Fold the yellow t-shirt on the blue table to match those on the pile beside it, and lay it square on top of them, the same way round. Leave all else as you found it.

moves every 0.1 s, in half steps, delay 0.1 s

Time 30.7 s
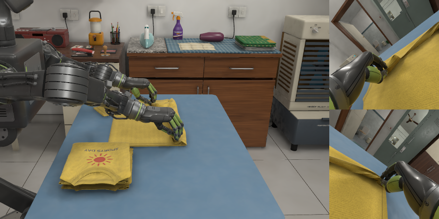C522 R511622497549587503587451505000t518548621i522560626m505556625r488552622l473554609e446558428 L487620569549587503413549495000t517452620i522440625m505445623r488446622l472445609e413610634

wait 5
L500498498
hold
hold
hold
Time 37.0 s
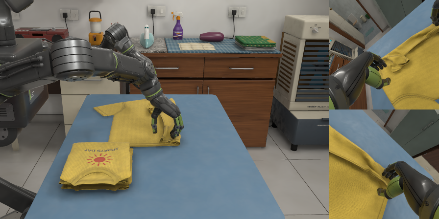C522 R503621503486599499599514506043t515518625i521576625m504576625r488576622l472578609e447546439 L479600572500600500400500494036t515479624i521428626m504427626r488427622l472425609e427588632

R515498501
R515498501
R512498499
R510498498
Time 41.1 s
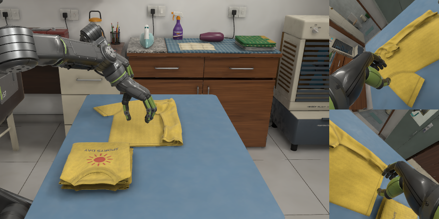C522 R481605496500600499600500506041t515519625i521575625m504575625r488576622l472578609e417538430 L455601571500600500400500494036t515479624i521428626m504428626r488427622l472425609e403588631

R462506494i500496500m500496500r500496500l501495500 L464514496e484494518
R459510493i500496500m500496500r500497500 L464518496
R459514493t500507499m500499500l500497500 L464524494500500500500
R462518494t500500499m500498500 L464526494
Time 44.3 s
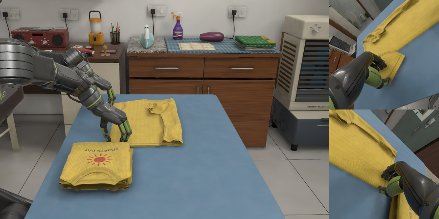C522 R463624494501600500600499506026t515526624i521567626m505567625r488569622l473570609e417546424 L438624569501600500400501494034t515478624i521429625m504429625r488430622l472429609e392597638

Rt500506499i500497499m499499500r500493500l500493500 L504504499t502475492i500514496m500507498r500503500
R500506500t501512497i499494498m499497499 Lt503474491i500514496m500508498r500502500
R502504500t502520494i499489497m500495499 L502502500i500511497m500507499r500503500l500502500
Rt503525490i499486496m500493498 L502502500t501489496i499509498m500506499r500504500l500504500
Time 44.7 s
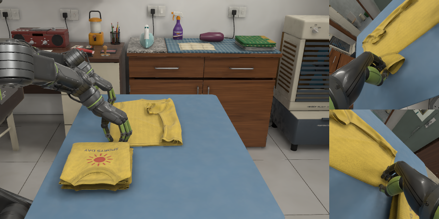C522 R463625494501600500600499506015t516534623i521563624m504565624r488562622l472564610e417546425 L438625569500600500400500494001t517455618i521440622m504437623r488435622l472433609e392597637

R500504500t502521491i500488496m500494498r500498500l500499500 L504504499t501489496i499510498m500505500r500504500l500505500
R502504500t502516493i500490497m500494499r500497500l500498500 L504504501500500500500t501488495i499511497r500504500l500504500
R504504499i500489496l500497500 L504504501i500511497m500504500r500504500l500504500
Rt502516492i499488496m500496499r500498500l500497500 L504504501t502486494i500512496m500504499r500504500l500504500
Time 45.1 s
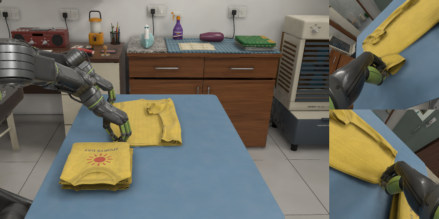C522 R464625494500600500600500506000t517545620i521558623m504559623r488559622l472562609e418546425 L439624569501600500400501494000t517455619i521441624m504442623r488440622l472438609e392597637

R504506499t502517492i499486496m500495499r500497500l500497500 L504504501t502484493i499513496m500504499
R506506499 L506506501t502483492i499514495m500504499r500502500l500502500
R506506499t502518492i500486495r500498500l500498500 Lt502483492m500504499r500502500l500502500
R506506499t502520490i500485494m501495498r500498500l500497500 L504504501t502482491i499515494m500505498r500502500
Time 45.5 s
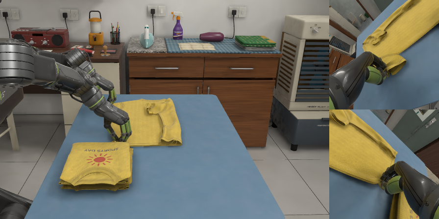C522 R464625494501600500600499506000t517544620i521557624m504556623r488556622l472559610e418546425 L440624569501600500400501494000t517455620i521442624m504443623r488444622l472442609e392597637

Rr500498500 L504504499
Rt502520490i498484494r500498500 Lt502481491i499516494r500501500l500501500
Rl500499500 Lm501505498
Lr500501500
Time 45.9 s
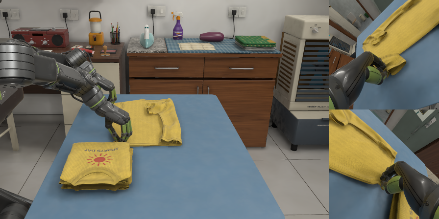C522 R465625494501600500600499506000t516545620i521557625m505554623r488554622l472556610e418546425 L441624569501600500400501494000t516455620i520441625m504444623r488445622l472443609e392597637

Rt503520490m500496499r500499500l500499500 L500506500i500517494m501506498l501501500
Ri500484494 Lr500501500
Rt504521490i500483494 Lt502480490
Rm500496498r500499500l500499500 Lt502479490r500501500l500501500
Ri499483493m500495498 Li499517493m500506497r500501500
R500506498t504522489i499483493r500498500l500498500 L500506500r500501500l500501500
R500502498 L500498500t502479489i498518493m500507497r500501500l500501500
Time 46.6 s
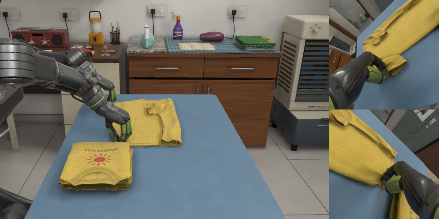C522 R465624494501600500600499506000t514546621i520557625m504554623r488552622l472554610e418546425 L441624569501600500400501494000t517455621i522442625m504444624r488447622l473445609e392597637

R499498496i500482493 L502490498i498518493
R499496496499500504500m501494498 L502482498501500504500t502479489r500501500
R500492498i500481492 L502476500t502478489i500519492l500501500
R500490500500500502500t504520490r500499500l501499500 L502472500498500502500t502478489
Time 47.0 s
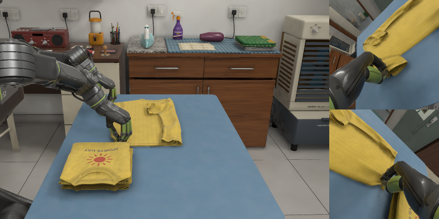C522 R465624494499600500600501506000t514548620i519556626m504555624r488551622l472553610e418546425 L441622569499600500400499494000t517455621i521442626m504445624r488448622l473446609e393596637

R500488500500500502500m500492496 L502472500499500504500
R502486500501500504500 L504470499m500507497
R502486500499500504500t504520489i500481492r500499500l500499500 L508468498501500504500r500501500
R502486500499500504500 L508466500
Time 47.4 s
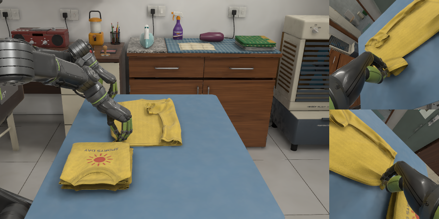C522 R466622494496600500600504506000t514549621i520556626m504554624r488550622l473552610e417545425 L442616569496600500400496494000t517454621i521442626m504446624r488448622l472447609e396594636

R502486500501500504500 L510464500501502504500
R504484499499500506500m501495498 L516460500499502506500i498520492l500501500e517466494
R506484499499500506500t504517491 L523460501499500506500t502478488e517456494
Rr500502500l500502500 L516472500e513470493
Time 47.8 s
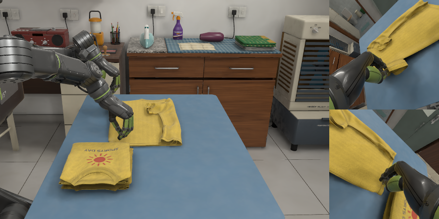C522 R467619494492600499600508506000t514552619i523552625m504552623r488549622l473551610e417543426 L445608569492600500400492495000t517454621i520441626m503447624r488449622l472447609e400589634

R500496500 L504490499500500502500e505490497
Lm501506498
Rt504516491 L498498500
Rt502508495i498490496m500497499
Rt501500499i498495499m499499500 Lt503477488m501506497r500501500
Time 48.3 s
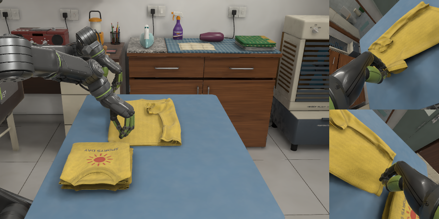C522 R467618494491600499599509506000t515552620i523552625m504552624r488551622l472553610e417543426 L447606569491600500401491495000t516454621i519441626m503447624r488449622l472448609e401585633

Rt500492502i499499500m499501501 Li501521492
Rt499491502i499500500m500502501
Ll500501500
Rm500502501
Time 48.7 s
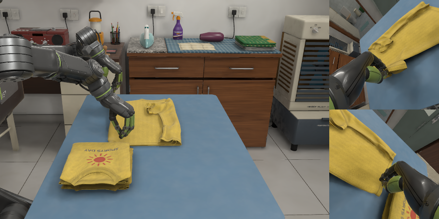C522 R467618494491600499599509506000t514547620i523553626m504553625r488551622l472553610e417543426 L447606569491600500401491494000t516454621i518441626m504447624r488450622l472448609e401585633

hold
Rt501503499i500497499m500499499
Rt501495502i500499500m500497500
Ri500499501
Rt500496502
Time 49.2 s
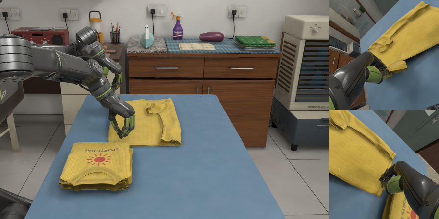C522 R467618494491600499599509506000t514543621i523552625m504553625r488551622l472553610e417543426 L447606569491600500401491494000t516454621i518441626m504447624r488450622l472449609e401585633

Ri499499500m500499500
Rt500501500
Rt501492501i499510500m500511501r500507499l500512500
Rt501480501i499520500m500521501r500519501l500519500
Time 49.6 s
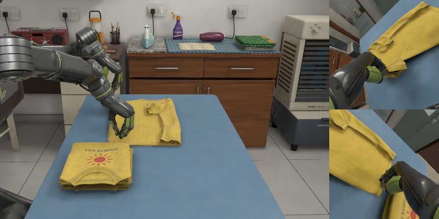C522 R467618494491600499599509506000t514539623i522551626m504551625r488551622l472553610e417543426 L447606569491600500401491494000t516454621i518441626m504447624r488450622l472449609e401585633

R498500498500500498500t501481501i499521500m501518500r500524501l499520500
R496502499i500515499m501512499r500517500l500513500
R494502501502500498500t500495500m500507499l500507499
R496502501501500496500
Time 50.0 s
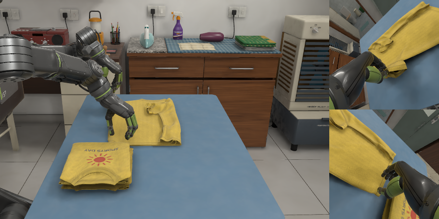C522 R467619494492600499600508506036t515520625i521573626m504571625r488574622l472574610e417543426 L447606569491600500401491494000t516454622i518441626m504447624r488450622l472449609e401585633

R496502499i500501500
R496502499499500496500
R496502501501500496500
R494502501501500496500
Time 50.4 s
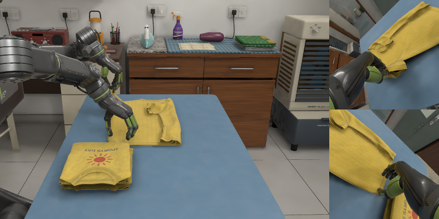C522 R466620494495600499600505506042t515518625i521575625m504575625r488576621l472577609e417543425 L447606569491600500401491494000t516454622i518441626m504447624r488450622l472449609e401585633

R496502499
R496504499499500496500
R496504501
R494502501502500498500
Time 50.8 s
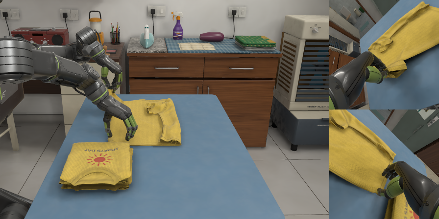C522 R466620494498600500600502506042t515518625i521575625m504575625r488576621l472577609e417544425 L447606569491600500401491494000t516454622i518441626m504447624r488450622l472449609e401585633

R496500501501500496500
R496500499
hold
hold
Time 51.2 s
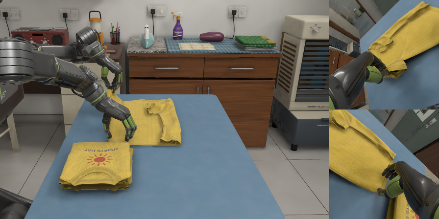C522 R465621495500600500600500506042t515518625i521575625m504575625r488576621l472577609e417544425 L447606569491600500401491494000t516454622i518441626m504447624r488450622l472449609e401585633

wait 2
R502504502
R505510503
R505514503
R500514502
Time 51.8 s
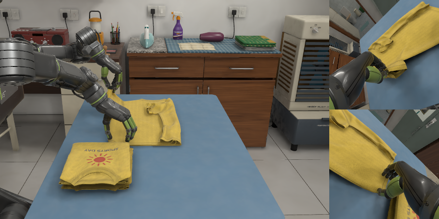C522 R466623495500600500600500506042t515518625i521575625m504575625r488576621l472577609e418545426 L447606569491600500401491494000t516454622i518441626m504447624r488450622l472449609e401585633

R498512500
R498508498
R498508498
Rm500501501
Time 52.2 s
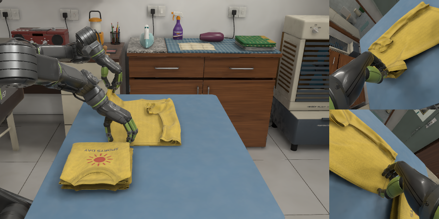C522 R466624495501600500600499506042t515518625i521575625m504575625r488576621l472577609e419546426 L447606569491600500401491495000t516454622i518441626m504447624r488450622l472449609e401585633

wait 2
R496506499i500501501m501501501
Rt500503500i500499501m501499501r500498500l501499500
R498506498t501506499i500498500m500499500r500494500l501495500
R500506500t501514498i500494499m500497500l500494500
R500506500t502521495i500489498m500494499r500495500l500495500
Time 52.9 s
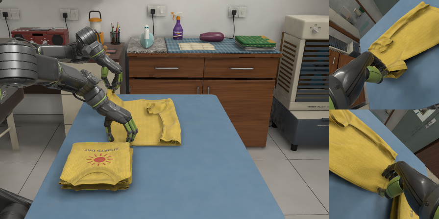C522 R467624495501600500600499506037t515522624i521573625m504574625r488572621l473574609e419546426 L447606569491600500401491494000t516454622i518441626m504447624r488450622l472449609e401585633

R500506498t501520495i500488498m500494499r500497500l500497500
R500506498t501517495i500489498m500493499r500496500l500496500
Rt500506499i500494499r500495500l500495500
R498504500t500500501m500497500r500495500l500495500
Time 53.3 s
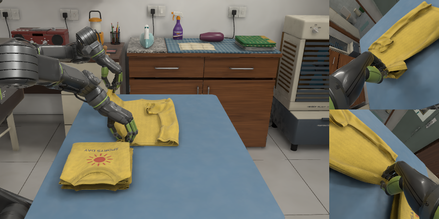C522 R467625495501600500600499506005t517544619i521562623m504566623r488567621l472569609e419547426 L447606569491600500401491494000t516454622i518441626m504447624r488450622l472449609e401585633

R500504500t499495502i500499500m500499501r500496500l500495500
R500506500t499495502i500500501m500499501r500497500
R500506500t499495502i500501501r500497500l500497500
Rt500500501i500500501m500499501
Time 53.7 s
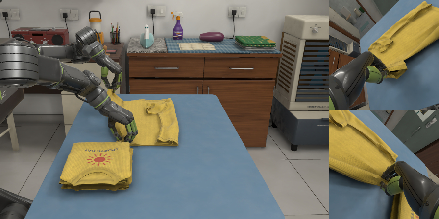C522 R468625495501600500600499506007t516539621i521559623m504563623r488562621l472563609e419547426 L447606569491600500401491495000t516454622i518441626m504447624r488450622l472449609e401585633

R500506498t500502500i500500501r500498500l500498500
R500506500t501510497i500496499m500497500
R502506500t501510497i500496499m500497500r500498500l500498500
Rt501513495i500494498m500496499r500498500
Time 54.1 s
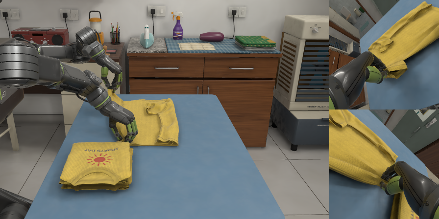C522 R469625495501600500600499506003t516540622i521557623m504560623r488559621l472561609e419547427 L447606569491600500401491494000t516454622i518441626m504447624r488450622l472449609e401585633

R500506498t501514494i500493498r500498500l500498500
R500506498t502521490i499489496m500495498
R502506500t502522490m500494499r500499500
R502508500t502522489i499488495m500494498r500499500l500499500
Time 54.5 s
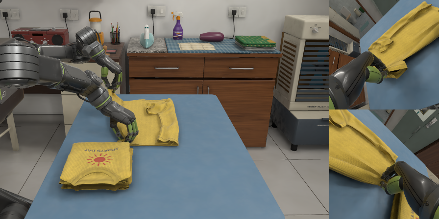C522 R469625495500600500600500506001t516541622i520557623m504559623r488557621l472559609e419547427 L447606569491600500401491494000t516454622i518441626m504447624r488450622l472449609e401585633

R502506498t503523489r500499500l500499500
R502506498i500487495m501494498r500498500l500498500
hold
Ri500486495
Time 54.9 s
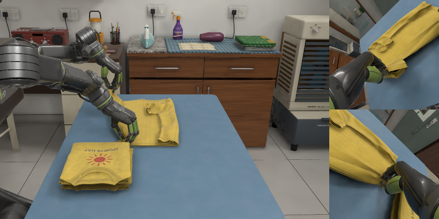C522 R470625496500600500600500506001t516542622i520557624m504558624r488555621l472558609e420547427 L447606569491600500401491494000t516454622i518441626m504447624r488450622l472449609e401585633

Rt503524489
Rm500493498
R498508498t502524488r500499500l500499500
Rt502525488i499485495
Rm500492497l501498500
Rr500499500
R497506497t503526487i500484494r500498500 L502496500
R497502497499502504500m501492497l500499500 L504492499e502486500
R497498497 L508488498500500502500e504478499
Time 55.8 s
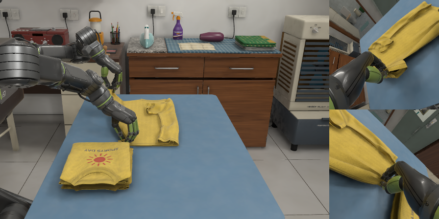C522 R470625496501600500600499506001t516541623i521557625m504557624r488553621l473555609e420547427 L447606569491600500401491494000t516454622i518441626m504447624r488450622l472449609e401585633

R496494499499500504500 L510486500e505478497
R496490499499500506500t502527486i498484493m500491496 L512484499498500502500e507484494
R498484498 L513484501e507490494
R500482500501500504500l500499500 L517482502500500502500
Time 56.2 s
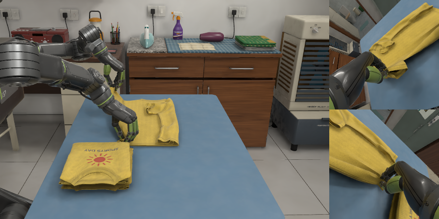C522 R470624495497600500600503506000t517541623i522556625m504557625r488552621l473554609e420546427 L449603569489599500401489494000t516454622i518441626m504447624r488450622l472449609e402581633

R498484498499500506500 L519482502500500502500
R500484498499500506500 L521482501500500502500
R500484500499500506500r500499500 L525486500498498502500
R500484500500500508500 L529486500499498504500
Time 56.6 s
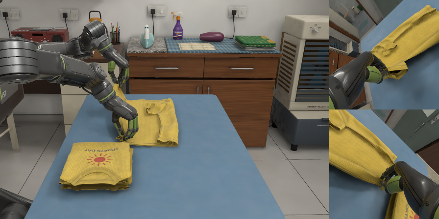C522 R470620495493600499600507505000t517541623i522556625m503557625r488552621l472553609e419544427 L454600570487599500401487494000t516454622i518441626m504447624r488450622l472449609e404579631

R502484500500500510500 L531486501499500504500
R506486499498500511500 L535486502501500506500
R508486498498500511500 L537488502501500506500
R508488500501500512500 L541490501499500506500
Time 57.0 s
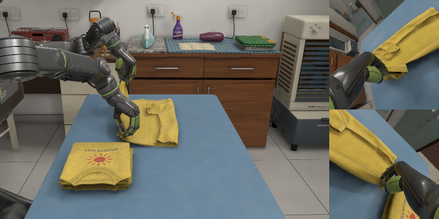C522 R470618495486599499599514505000t517541623i522556625m503556625r488551621l472553609e419543428 L461597570483599499402483494000t516454622i518441626m504447624r488450622l472449609e408577628

R508490500501498512500 L542492503499500506500
R508494500499498513500 L542496503499500506500
R508498500499500513500 L541502501499500506500
R510500500500500510500 L541510501500500508500
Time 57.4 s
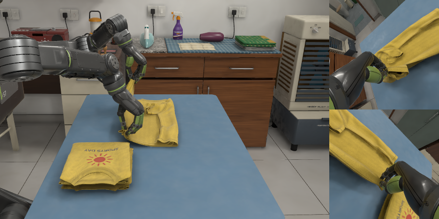C522 R472616495477597498597523506000t517541623i522556625m503556625r488551621l472553609e420544430 L470596571477597499403477494000t516454622i518441626m504447624r488450622l472449609e412576622

R512500499500500510500 L542518503500500508500
R512500499498500511500 L541524501500500508500
R513502501499500513500 L539528501500500508500
R512502499501500512500 L537528502499500506500
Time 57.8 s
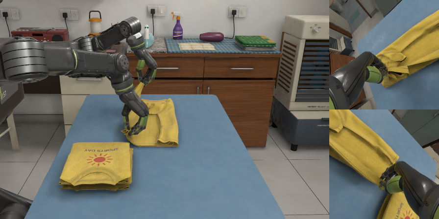C522 R475616495469595498595531505000t517541623i522556625m503556625r488551621l472553609e422546433 L480600571470595498405470494000t516454622i518441626m504447624r488450622l472449609e417575616

R510502500500500510500 L533528503501500506500
R508502500500500508500 L531526501501500506500
R509504502500500508500 L529526502499500506500
R509504502500500508500 L525526502499498506500
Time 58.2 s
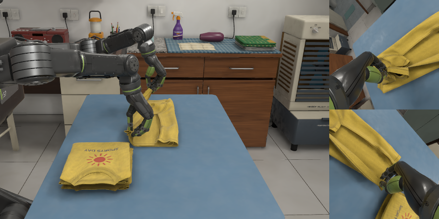C522 R477617495461592498592539505000t517541623i522556625m503556624r488551621l472553609e425548436 L487606572465593498407464495000t516454622i518441626m504447624r488450622l472449609e420576609

R508506500500500508500 L523526501499498506500
R506504501500500508500 L520522499499500506500
R506504501500500508500 L518518500501500504500
R506504499499500506500 L515514501500500502500
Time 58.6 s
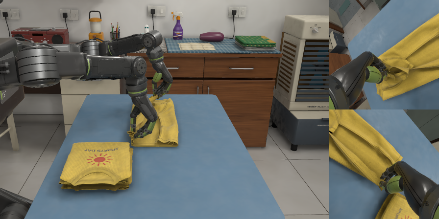C522 R479619495455589498589545505000t517541623i522556625m503556624r488551621l472553609e427550440 L493612572459591497409459494000t516454622i518441626m504447624r488450622l472449609e423577602

R506504499499500504500 L511514502500500502500
R504502501 L508510500500500502500
R502502502500500502500 L508508500
R502500500501500504500 L506506501500500500500
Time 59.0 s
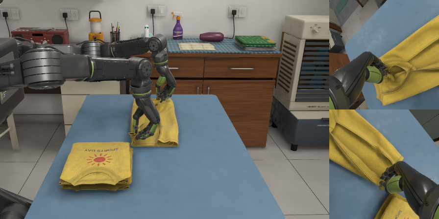C522 R481620495451587497587549505000t517541623i522556625m503556624r488551621l472553609e428552442 L496616572457590497410457494000t516454622i518441626m504447624r488450622l472449609e425576598

R502500500 L502504502
L500502500
L500498498500500500500
hold
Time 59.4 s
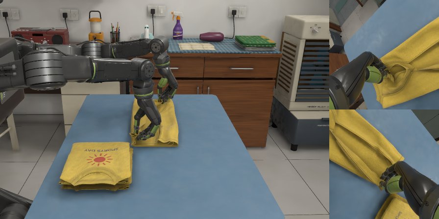C522 R481620495450586498586550505000t517541623i522556625m503556624r488551621l472553609e429553443 L498617572457590497410457494000t516454622i518441626m504447624r488450622l472449609e425576596

hold
L496498501
hold
Rt502526487m501492497r500501500 Lt503478489
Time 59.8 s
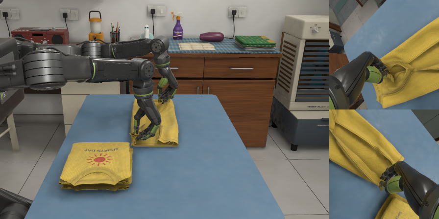C522 R481620495450586498586550505000t517541623i522556625m503556624r488551621l472553609e429553443 L498617572457590498410457494000t516454622i518441626m504447624r488450622l472449609e425576595

R498498500500500498500t501516493i498491496m501496498r500504501l500504501 Lt501488495i502514495m501502499r500496500l500496500
R498496500499500496500t499499499i499502499m501504500r500508500l499507500 L498496500499500496500t499505501i502502498m500494500r500489500l499490500
R498494498501500494500t498489501i500508500m501508500r500507499l500509500 L498496500501500494500t498516503i502495499m500489501r500485501l499487500
R498494498501500494500t498486502i500509501m500509501r500508499l501507500e495490495 L496494501501500494500t498516503r500490500
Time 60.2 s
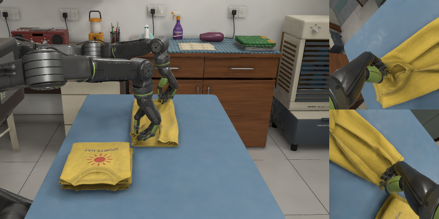C522 R482620495451587497587549505001t516541623i521557625m504557625r488555622l472557609e429553443 L498617572457590497410457494000t517455622i520441626m504446624r488446622l472445609e425576596

R498494498500500492500t499485502i500510501m500508501r500509500l500508500 L496492499501500494500t499517502i501490500m500490501r500492500l500492500
R496494501500500490500t500490501i500508501m500507501r500511501l500509500 L498492498500500492500t500509500r500495499l501493500
R496492499500500490500i500505500m500505500l500509500 L498490500500500490500t500507500i500494500m500494500r500494500l501492500e494498520
R498492500501500487500t500496500i500504500m500505500r500506500l500508500 L498488502500500490500t500505500i500495501m500494500r500494500l501493500
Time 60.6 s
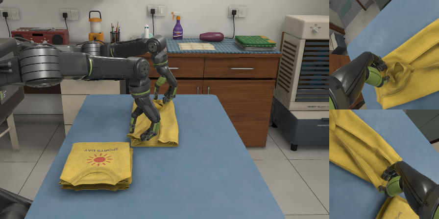C522 R482619495457590497590543505027t515525624i521568625m504568626r488566621l472567609e427550441 L498616572462593498408462494026t515474625i521433625m504433625r488433622l472432609e424578600

R498490500501500485500 L501482504501500487500i500496500m500496500
R498488500500500484500t500496500i500504500m500504500r500504500l500504500 L503480503501500485500t500504500i500496500m500496500r500495500l500496500
R496486501500500484500 L501478504501500485500
R496488501500500484500 L499478504501500485500i500498500
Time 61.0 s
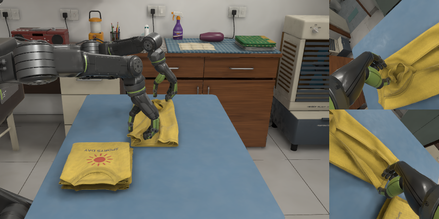C522 R482618495466594498594534505036t515521624i521573625m504573626r488573621l472575609e425548438 L499613573471596498404471494036t515479625i521428625m504427625r488427622l473425610e422577605

R498488500502500483500 L498476502501500485500
R496490501502502483500 L497476503501500487500
R496492501500502484500 L495476503499500488500
R494494501501500485500 L493476506499500488500
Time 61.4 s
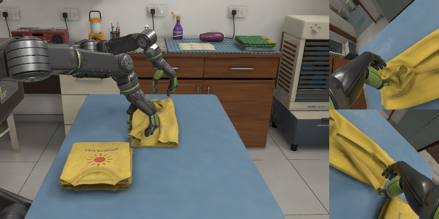C522 R482616496479598499598521505040t515519624i521575625m504575625r488574621l472577609e423545435 L499608573482598499402482494040t515480625i521426625m504426625r488425622l472423610e420577609

R494494501501500487500 L492476508501500487500
R496494501501500487500 L489474507501500487500
R496494501499500488500 L489476507500500490500
R494496501499500488500e494490499 L492478508500500490500
